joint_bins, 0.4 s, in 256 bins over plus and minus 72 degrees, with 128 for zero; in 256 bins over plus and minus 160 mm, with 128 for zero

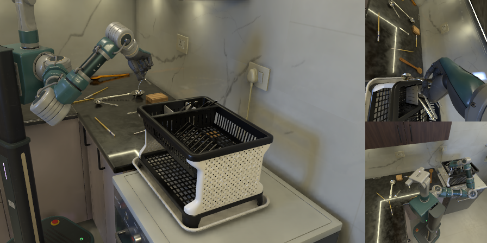R joints 98 136 -53 109 120 -91 -52, 160 -529 370, 22 -29 -93, 87 48 6, 0, tips 18 35 107, 19 54 109, 7 44 65, -10 42 58, -21 41 53. Torso joints 716. Base. Camera -801 -1335 761, 77 50 -41, 56 -83 4

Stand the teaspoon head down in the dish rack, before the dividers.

128 128 128 128 128 128 128 0 128 128 128 128 128 128 128 128 128 128 128 128 128 128 128 128 128 128 125
